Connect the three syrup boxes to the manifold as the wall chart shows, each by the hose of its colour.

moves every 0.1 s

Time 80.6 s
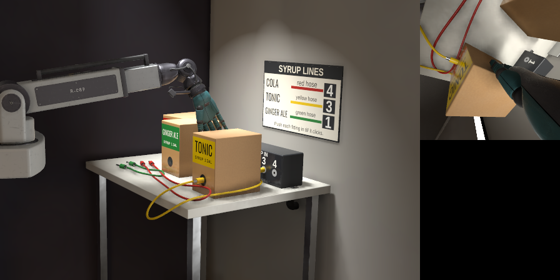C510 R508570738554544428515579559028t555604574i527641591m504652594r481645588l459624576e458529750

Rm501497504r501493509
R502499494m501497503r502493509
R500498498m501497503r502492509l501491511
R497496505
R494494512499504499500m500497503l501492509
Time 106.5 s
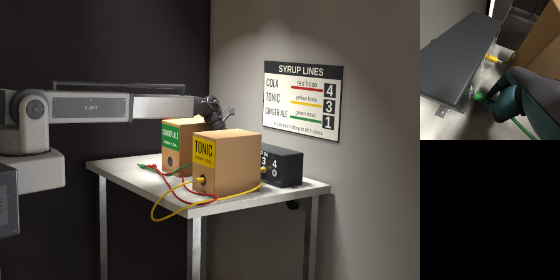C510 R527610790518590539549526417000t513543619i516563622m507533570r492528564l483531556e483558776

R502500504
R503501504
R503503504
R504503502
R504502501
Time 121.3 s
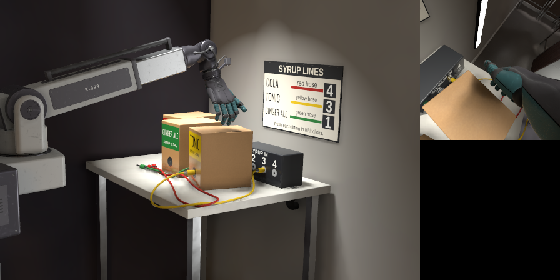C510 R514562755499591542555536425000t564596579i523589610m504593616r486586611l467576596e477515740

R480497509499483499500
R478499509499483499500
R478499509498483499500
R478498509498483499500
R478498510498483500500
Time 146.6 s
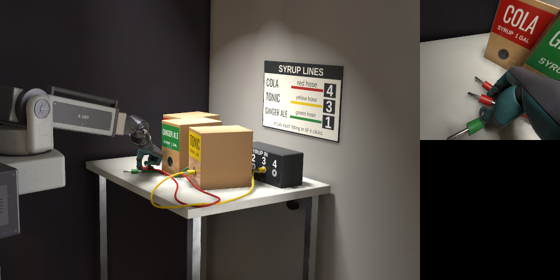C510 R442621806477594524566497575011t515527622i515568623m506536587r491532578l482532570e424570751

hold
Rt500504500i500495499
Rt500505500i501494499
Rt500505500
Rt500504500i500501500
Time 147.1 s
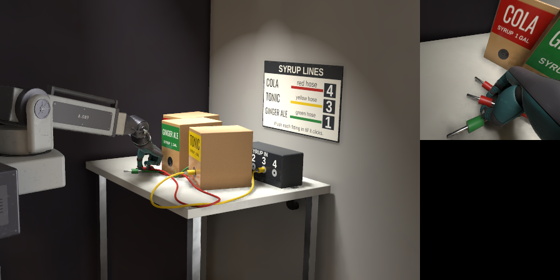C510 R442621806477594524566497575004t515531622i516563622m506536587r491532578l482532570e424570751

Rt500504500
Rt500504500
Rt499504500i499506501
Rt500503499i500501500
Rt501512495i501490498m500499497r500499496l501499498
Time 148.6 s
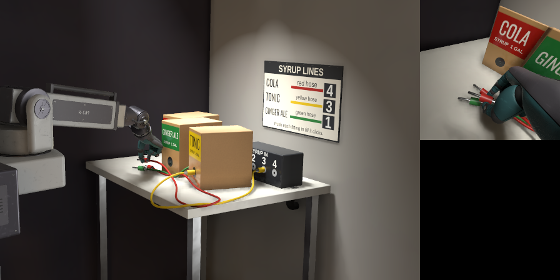C510 R442612806477595523566497575000t515538621i515565622m507532575r492529568l483530558e424564751

hold
Rt503519491m500500497r500500497
B497500500
B489500500
B478500500
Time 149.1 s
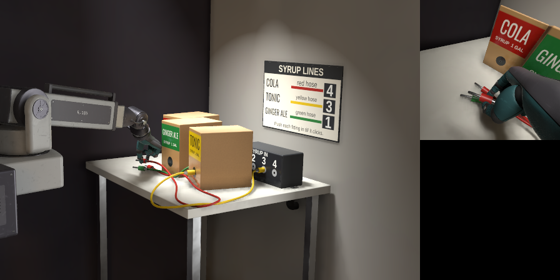C510 R440613805477595523566498575000t515538621i515565622m507532571r492528565l483531557e422564750

B467499500
B457499500
B448499500
B443499500
B439499500
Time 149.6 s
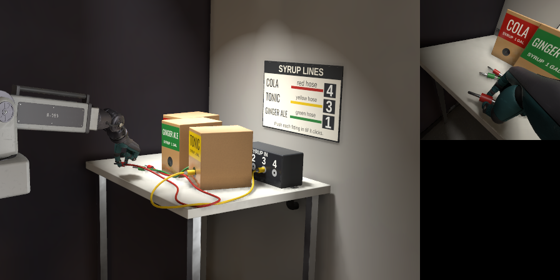C510 R420612785477595523566497575000t515538621i515565622m507532571r492528565l483531557e405564732

B436499500
B436499500
B439499501
B445499501
B452499500
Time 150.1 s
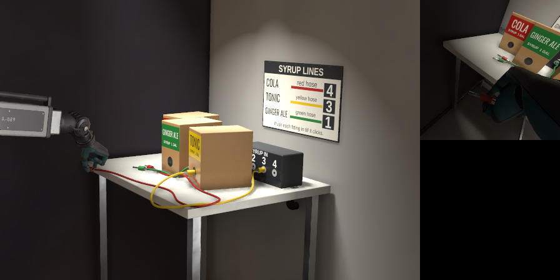C510 R396612762477595524566497575000t515538621i515565622m507532571r492528565l483531557e381564708

B462499500
R503501501 B471499500
B482500500
hold
hold
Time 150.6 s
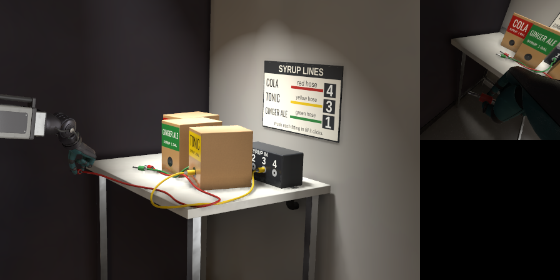C510 R389612755477595523566497575000t515538621i515565622m507532571r492528565l483531557e372564699

hold
hold
hold
hold
hold
R501505498
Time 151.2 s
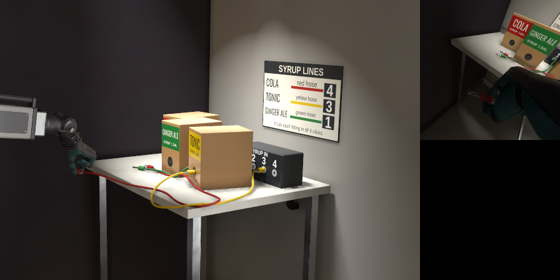C510 R389612754477595523566497575000t515538621i515565622m507532571r492528565l483531557e371564699

R501512495499500499500
R501521492498499498500
R501529489497499498500
R501536486496499498500
R500541485496498497500
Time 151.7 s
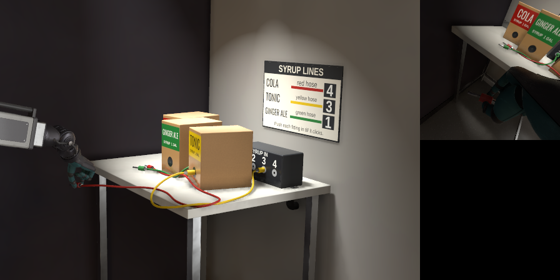C510 R389623750479596520565498576000t515538621i515565622m507532571r492528565l483531557e371573696

R500542484496498496500t502518492m500500498r500500498
R501541483496498497500
R503540481496498497500
R505538480496499497500
R507538477497499497500
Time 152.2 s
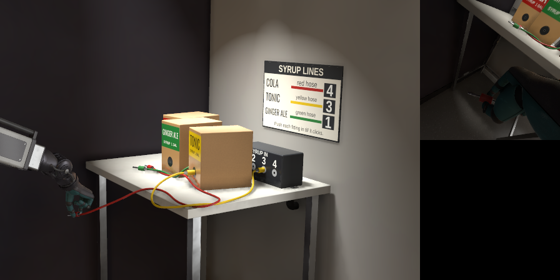C510 R390649739485598512562500579000t515538621i515565622m507532570r492528564l483531556e370590691

R508536475497499497500
R509535474497499497500
R509535474497499497500
R510535473498499497500
R509534474498499497500
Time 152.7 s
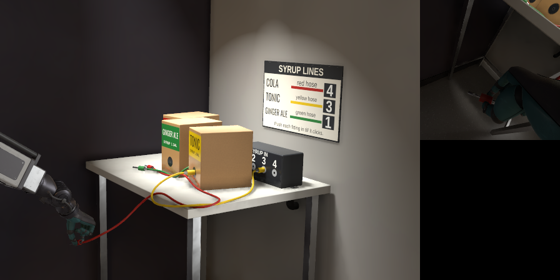C510 R395669725491599508560500580000t515538621i515565622m507532570r492528564l483531556e372606681

R508533476497500497500
R507528479497500498500
R506520485
R504512491499499499500
R502506495
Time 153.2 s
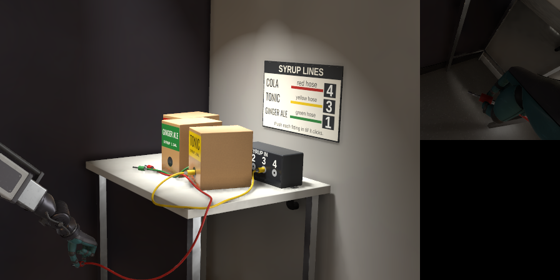C510 R398682715494600504559500581000t515538621i515565622m507532570r492528564l483531556e374617675

hold
R501500500
hold
hold
hold
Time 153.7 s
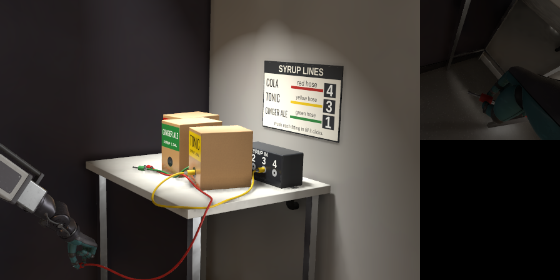C510 R398682715494600504559500581000t515538621i515565622m507532570r492528564l483531556e374617674

hold
hold
hold
hold
hold
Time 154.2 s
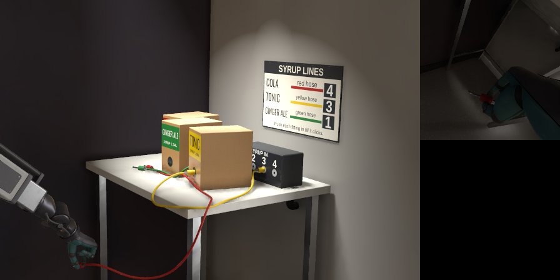C510 R398682715494600504559500581000t515538621i515565622m507532570r492528564l483531556e374617674

hold
hold
hold
hold
hold
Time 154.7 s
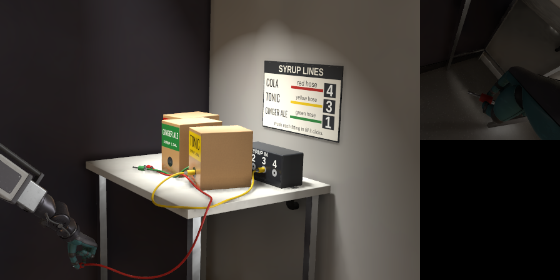C510 R398682715494600504559500581000t515538621i515565622m507532570r492528564l483531556e374617674

hold
R504499497500502500500
R508497492501504501500
R514494486501506502500
R520491479502508502500
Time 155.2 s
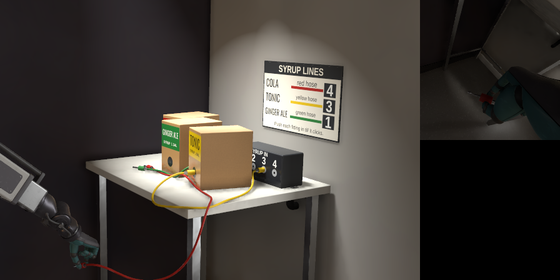C510 R401681711493600505563500577000t515538621i515565622m507532570r492528564l483531556e376616672

R526488472502511502500
R531486467503513503500
R534485464503514503500
R535485462503515503500
R535484462503516503500
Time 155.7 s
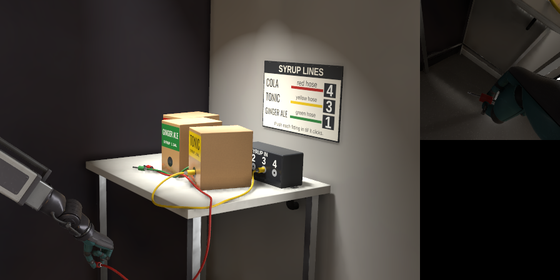C510 R417673693490598514580500560000t515538621i515565622m507532570r492528564l483531556e385609657

R535484463503516503500
R536482464503516503500
R535480467502516503500
R536477468502516503500
R536475471502516504500
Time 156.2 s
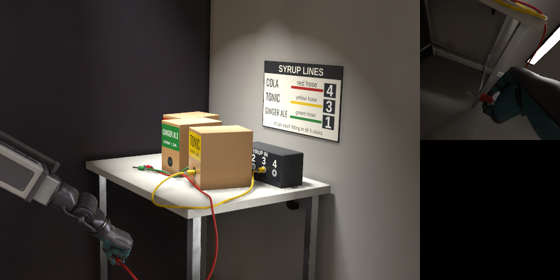C510 R434663676489597523593502536000t515538621i515565622m507532570r492528564l483531556e397601643

R537473472501517505500
R537472473501517505500
R537471474502517505500
R537471474502518505500
R537471474502518504500
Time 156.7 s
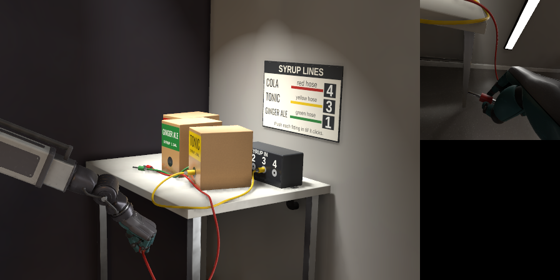C510 R454648661488594531599511506000t515538621i515565622m507532570r492528564l483531556e412588635

R536471475502517504500
R536471477502517504500
R536471481503517505500
R535470488503517505500
R536470497503516505500
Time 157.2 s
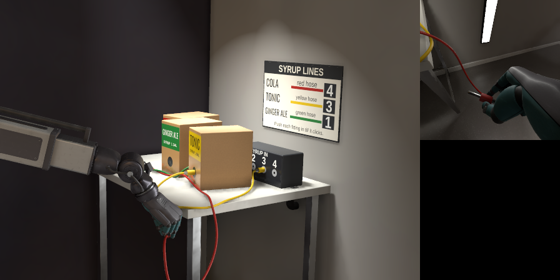C510 R474631648491591540594521475000t515538621i515565622m507532570r492528564l483531556e428574630

R535469507504516506500
R535468514504516506500
R535468520504515506500
R535468522505515507500
R534469522505515506500
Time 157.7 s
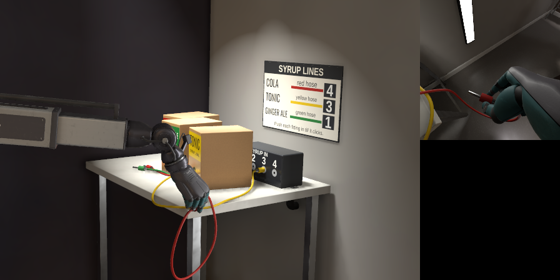C510 R495611656494586551578536448000t515538621i515565622m507532570r492528564l483531556e449558638

R531471522505514505500
R526475518505512504500
R522479515504509504500
R515486510503506502500
R510491506502504501500
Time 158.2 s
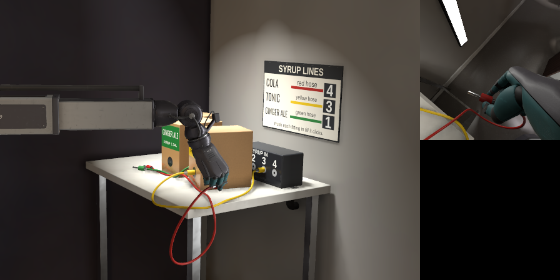C510 R508598665499581558563546437000t515538621i515565622m507532570r492528564l483531556e464547647

R504496503
hold
hold
hold
hold
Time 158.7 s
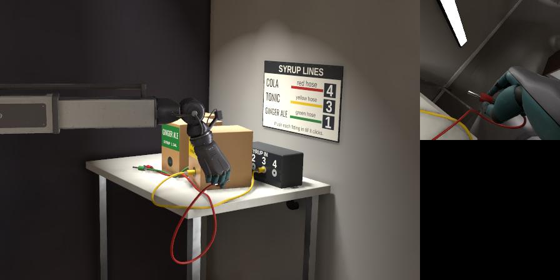C510 R509597665500581559561547436000t515538621i515565622m507532570r492528564l483531556e465546647

hold
hold
R500500501
hold
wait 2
B502500500
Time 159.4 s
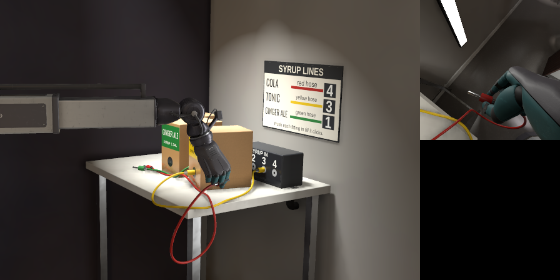C510 R509597666500581559561547436000t515538621i515565622m507532570r492528564l483531556e465546647

B510500500
B521501500
B531501500
B541501499
B548501499
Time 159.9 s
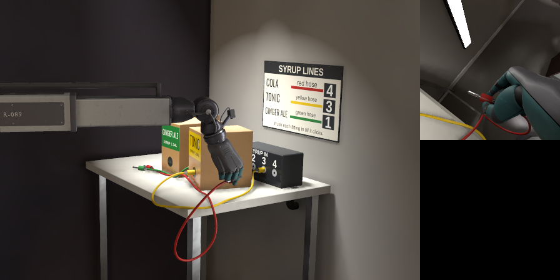C510 R521597677500581559561547436000t515538621i515565622m507532570r492528564l483531556e474547657

Rt502517493 B554502500
B557502500
B558502499
B559502499
B555501499
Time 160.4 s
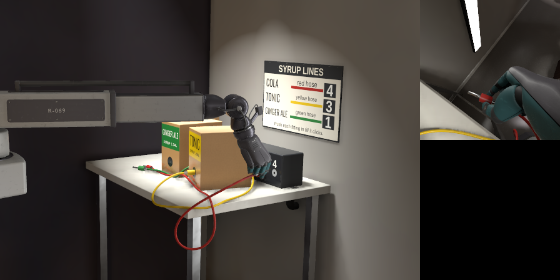C510 R543598699500581559561547436000t515538621i515565622m507532569r492528564l483531556e496546678

B551501499
B544501500
B534501500
B524501500
R498498498501501500500 B513501500
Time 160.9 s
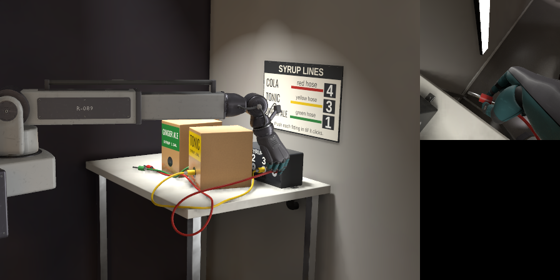C510 R556598713500581559561547436000t515538621i515565622m507532569r492528564l483531556e511546694

hold
R498498499500500500500
hold
hold
hold
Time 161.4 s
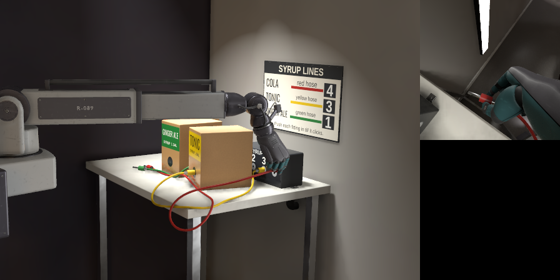C510 R556597713500581559561547436000t515538621i515565622m507532569r492528564l483531556e512546694

hold
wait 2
R502495499500501499500
R505489498501503499500
R508481497502505498500
R512473495503507496500
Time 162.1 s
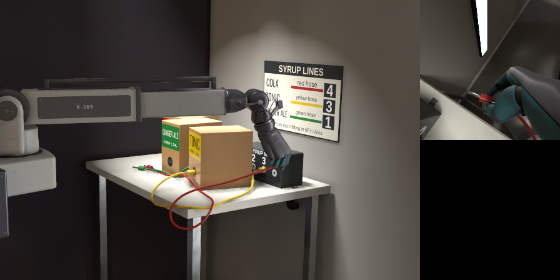C510 R558593711504580560559547434000t515538621i515565622m507532569r492528564l483531556e512543693

R515466493504509495500
R517461493505510495500
R518459493505510495500
R518459493504510494500
R517460493504511494500
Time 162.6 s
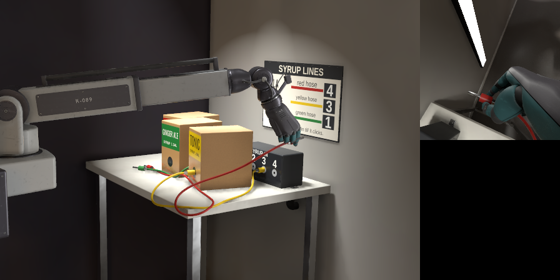C510 R567574708521574564552547429000t515538621i515565622m507532569r492528564l483531556e515527691

R517460493504511494500
R516464493503509494500
R514470494503508495500
R510478497502506496500
R506487499501503497500
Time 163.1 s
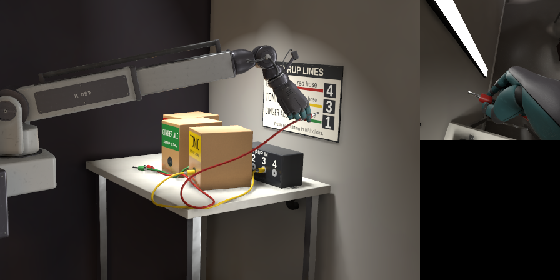C510 R576554704539567563543547423000t515538621i515565622m507532569r492528564l483531556e517515690

R503494500
R501498500500501500500
hold
hold
hold
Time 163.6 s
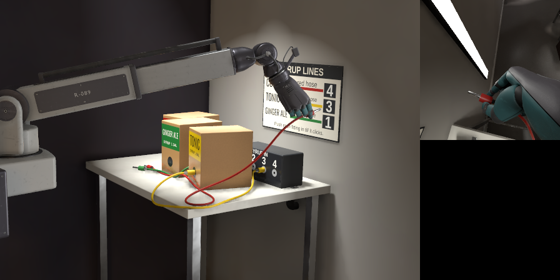C510 R577551703542566563542547422000t515538621i515565622m507532569r492528564l483531556e517514690

hold
hold
R501500501
hold
R500500501
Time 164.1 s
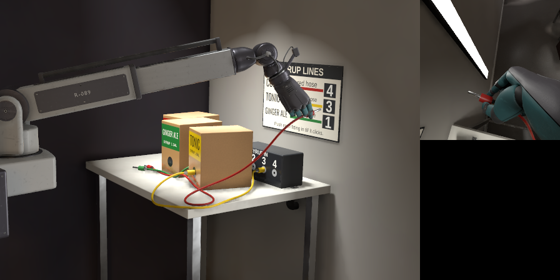C510 R577551703542566563542547422000t515538621i515565622m507532569r492528564l483531556e517514690

hold
R500500501
hold
hold
hold
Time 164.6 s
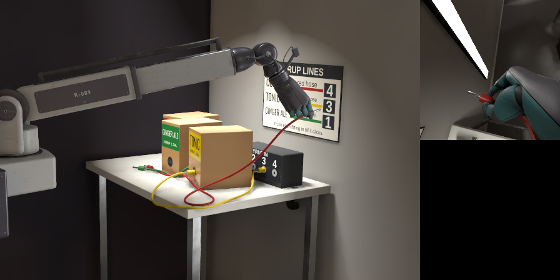C510 R577551704542566563542547422000t515538621i515565622m507532569r492528564l483531556e517514690

R499504502500499500500
R498510503500499501500
R497518505501498503500
R495525508501497504500
R493531509501496505500
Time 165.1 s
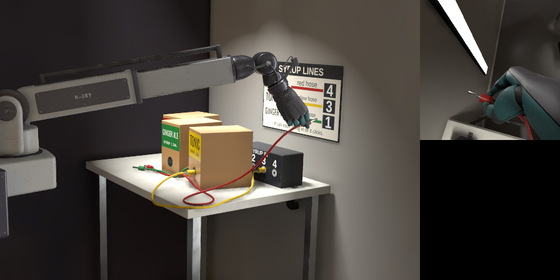C510 R575561706537567565543550425000t515538621i515565622m507532569r492528564l483531556e517519691

R492534510501496506500t503518492
R491535511501495507500
R491534512501495507500
R491534512502495507500
R490533513502494507500
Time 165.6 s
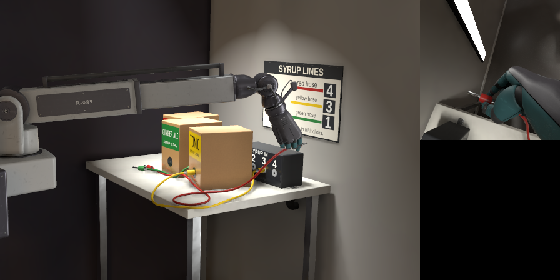C510 R570580713522568570543557430000t515538621i515565622m507532569r492528564l483531556e519533692

R489533514502494507500
R488531516502494507500
R487527519501495507500
R485522522500496507500
R482518526500498506500
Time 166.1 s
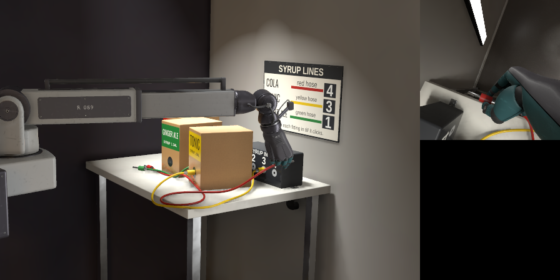C510 R562594722508568573542564435000t515538621i515565622m507532569r492528564l483531556e519545698

R481514529500499505500
R481514530500499505500
R482514530500499505500
R483516530500499504500
R485517529500500504500
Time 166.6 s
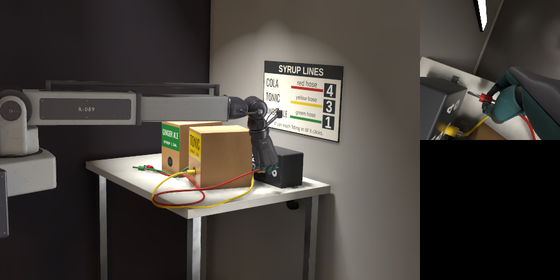C510 R551604740500569573536568436000t515538621i515565622m507532569r492528564l483531556e514551712

R488517526501500504500
R491516523501499504500
R495512517501499503500
R498508510500500502500
R499504504500500501500
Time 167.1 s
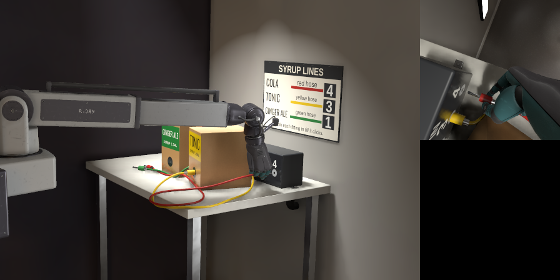C510 R548610749496568574533570437000t515538621i515565622m507532569r492528564l483531556e513557720

hold
hold
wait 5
R502500500500501499500
R504500501501501498500
R505500502501501498500
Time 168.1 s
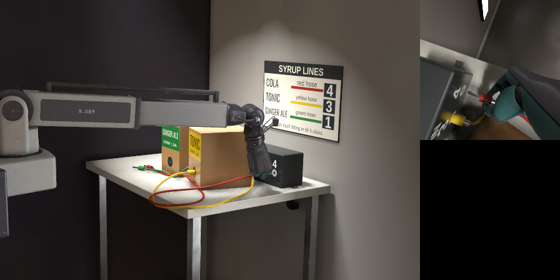C510 R548611749498567574533570437000t515538621i515565622m507532569r492528564l483531556e513557721

R506500503501502498500
R506500504
R506500504
R505500503
R503500502
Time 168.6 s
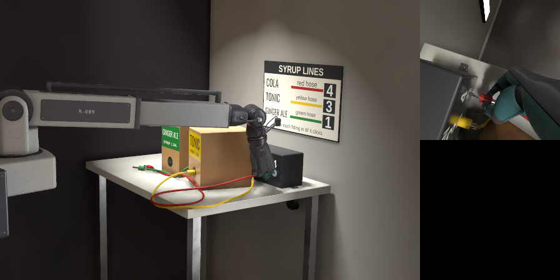C510 R551611751500566575534570437000t515538621i515565622m507532569r492528564l483531556e515558722

hold
hold
hold
R502500500t503522490i504475492
R503499501t504523489i505474491
R504499503t504524489
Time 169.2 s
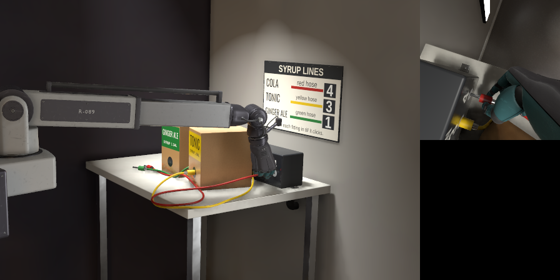C510 R552610752500566575534570437000t515538621i515564622m507532569r492528564l483531556e516558722

R505500504
R505500504
R505500504
hold
hold
